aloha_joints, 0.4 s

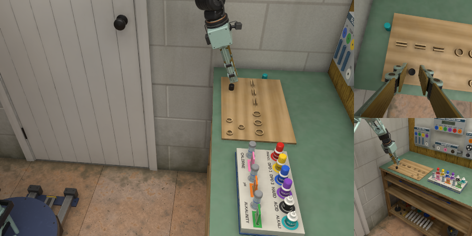R joints -32 65 66 -20 33 47, 987 526 86, 34 -1 -94, 1 -100 1, 35. Torso joints 221. Camera 887 -666 821, -9 76 -64, 99 11 0
[-0.561, 1.141, 1.149, -0.352, 0.584, 0.823, 0.20, 0.221]

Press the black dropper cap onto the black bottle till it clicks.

[-0.559, 1.145, 1.155, -0.346, 0.564, 0.816, 0.20, 0.221]
